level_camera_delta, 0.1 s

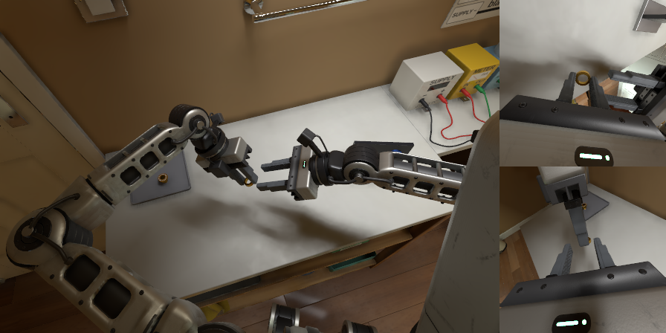R 14 542 320, -84 50 18, 21 0 98, 41. L -29 567 331, 48 87 -11, 85 -50 -19, 27. Base. Camera 690, -3 84 54, 100 4 0

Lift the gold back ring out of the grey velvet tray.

R485510506 L500500500500500500473 B500500500
